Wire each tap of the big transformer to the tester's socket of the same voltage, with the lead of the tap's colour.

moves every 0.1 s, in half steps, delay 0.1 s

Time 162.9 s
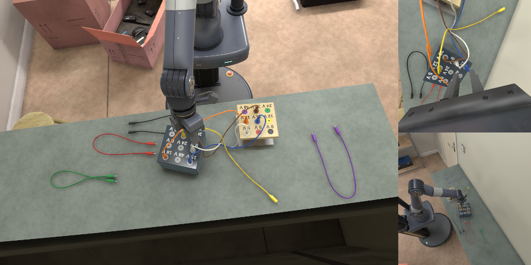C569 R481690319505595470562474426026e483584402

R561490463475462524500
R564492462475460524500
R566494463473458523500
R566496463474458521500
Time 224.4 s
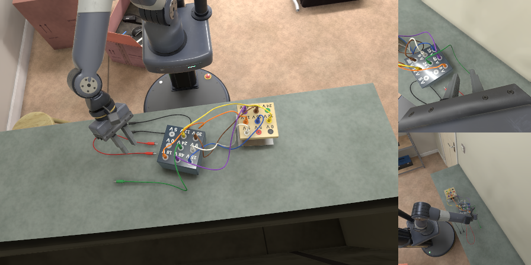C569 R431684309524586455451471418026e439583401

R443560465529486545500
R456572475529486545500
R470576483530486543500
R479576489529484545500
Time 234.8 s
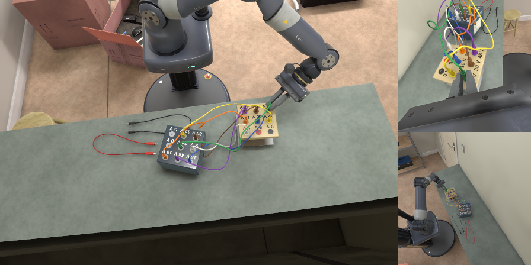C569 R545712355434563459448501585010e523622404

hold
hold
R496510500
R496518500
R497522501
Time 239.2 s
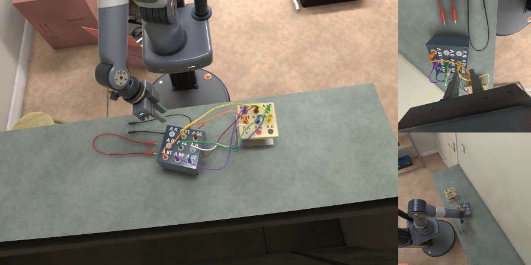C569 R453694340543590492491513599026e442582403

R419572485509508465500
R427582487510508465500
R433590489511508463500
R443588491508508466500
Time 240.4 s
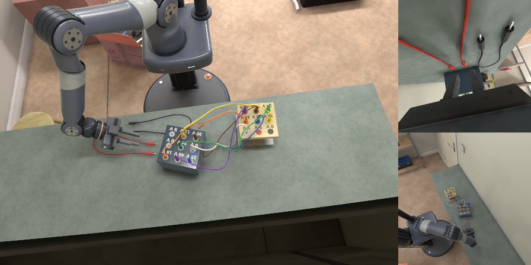C569 R424731334582558494506501600026e401624371

hold
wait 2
R504498502
hold
hold
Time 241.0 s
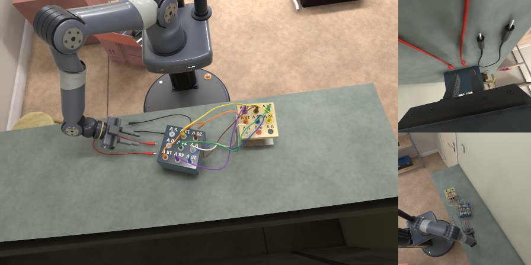C569 R424731334581558494506501600026e401624371

hold
R514506502
R530512502503500499500
R539520499
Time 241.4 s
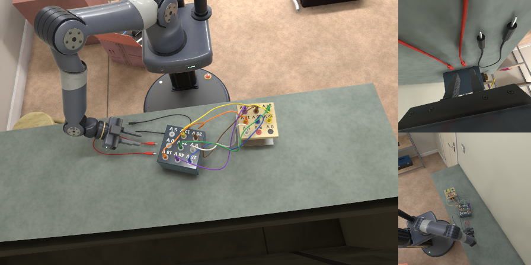C569 R427732334582558494506501600026e402624370

R542524498503500499500
R532526501503500499500
R518526503
R507522503
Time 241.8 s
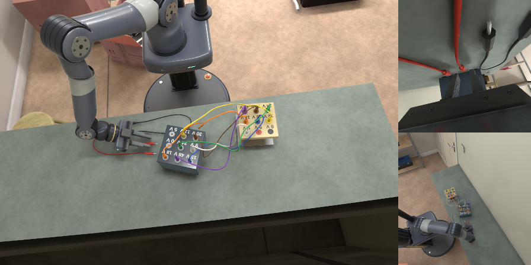C569 R434737334582557496506499600026e405627366

R502516501
hold
R499502502
R499502502500500500474
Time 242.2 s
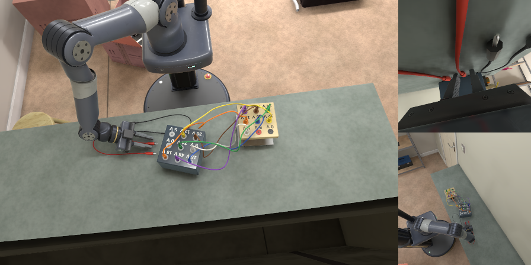C569 R435740334582557496506499600026e405630365

hold
hold
hold
hold
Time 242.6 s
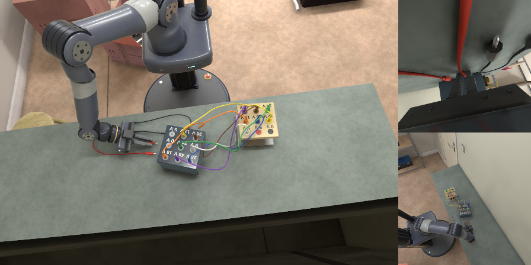C569 R434740334582556495506499600010e404630365

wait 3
R499480502500498504500
R499458502499496508500
R494432504500488520500
R486416507503480534500
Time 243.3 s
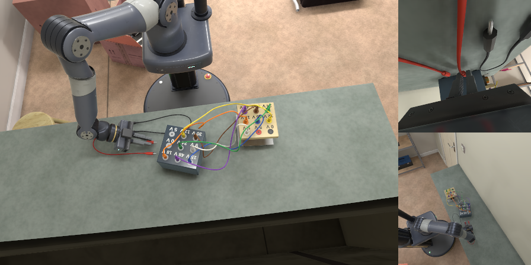C569 R434736334581559496505499600010e406625366

R483406508501478544500
R481400509499480549500
R478400510494486550500
R476398510487490551500
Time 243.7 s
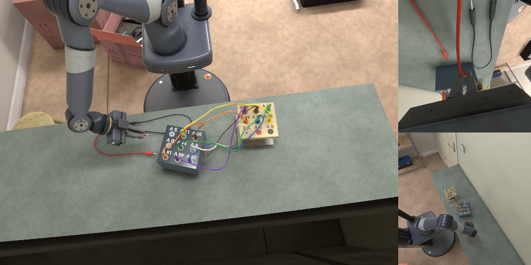C569 R431716335559581507490498600010e420603377

R474396511482496549500
R471394512476500546500
R466394514470506544500
R462396512468512541500
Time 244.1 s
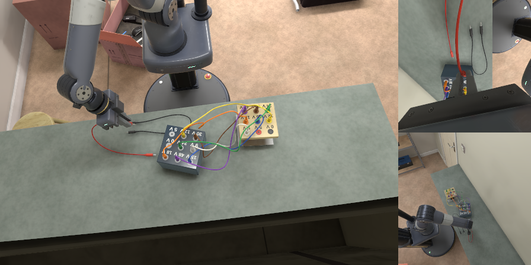C569 R425694338525597496486507599010e436584400

R454396515463516536500
R452402516461518529500
R467414516461516525500
R495438511462508523500
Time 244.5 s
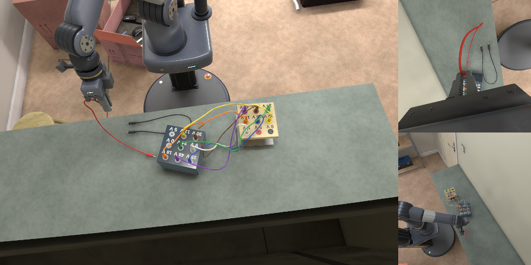C569 R415672341496595468492531595010e447577427

R545490497468486519500
R585540484475468518500
R597562481488462523500
R594564483499464528500
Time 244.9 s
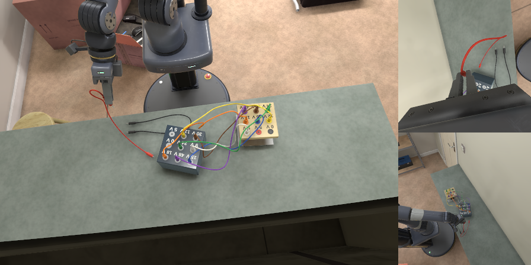C569 R423668341486582445479551583010e453577441

R587560485507468529500
R577556487511472531500
R575556488515474532500
R577564487519474536500
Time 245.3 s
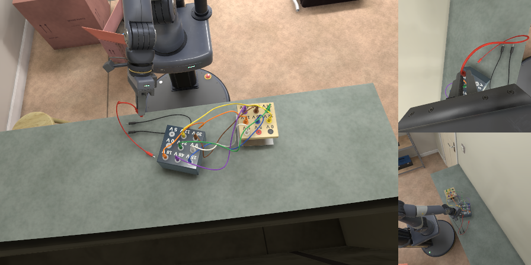C569 R442681338481580444448540575010e450577431

R573574486523476538500
R557582489525482534500
R536582496522488525500
R515564500517494516500
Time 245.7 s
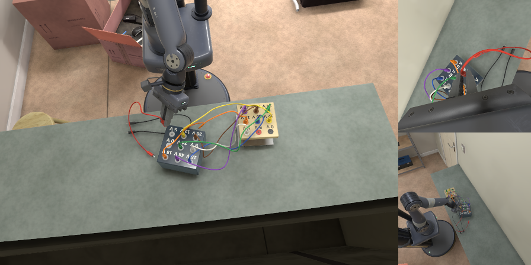C569 R457697335467582453429511569010e459581408

R501540503510498507500
R497516503504500502500
hold
hold
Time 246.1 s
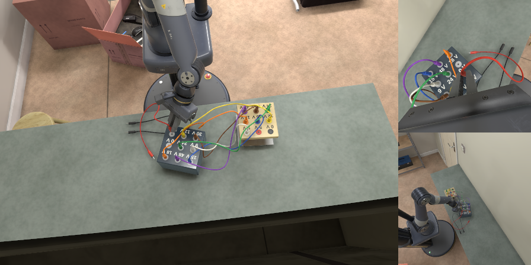C569 R459707335462583459426499568010e465585398

hold
hold
hold
hold
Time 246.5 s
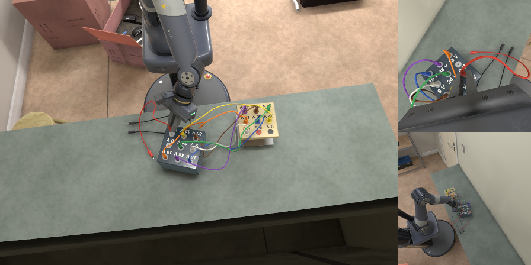C569 R459707335462583459426500568010e465585398

R497500501
hold
hold
hold
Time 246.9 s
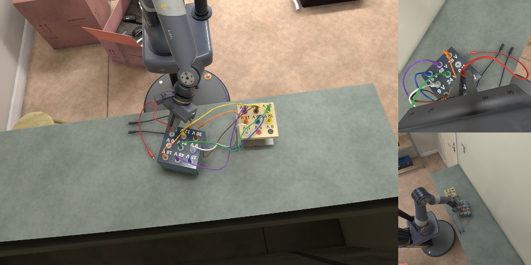C569 R459707335462583459426500568010e465585398

R497508501
R495520502
R494524504497500501500
R494522504
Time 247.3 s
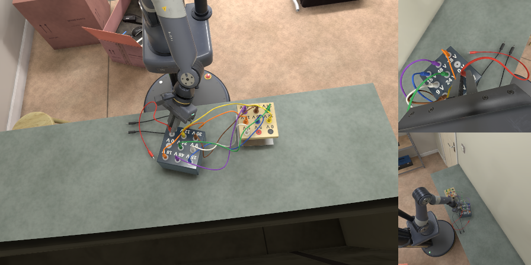C569 R458709335462583459426500568010e466586396

R497518503
R497514501
R497512501
R497510501
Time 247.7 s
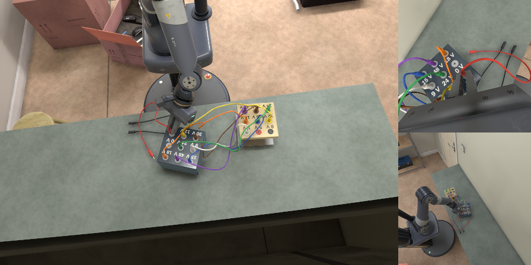C569 R458713335461582458426500568010e467588392

R497508501
hold
hold
R497510501
